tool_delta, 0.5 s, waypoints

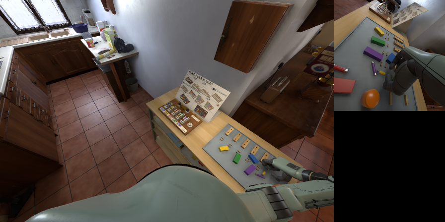R 619 753 159, 0 100 1, -38 0 92, 9, tips 22 36 128, 24 76 130, 8 52 89, -13 48 80. Base. Camera 1614, 0 76 65, 100 0 0

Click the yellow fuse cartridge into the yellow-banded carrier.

R508501512500500500502t500499500i500502500m500500500r500500500
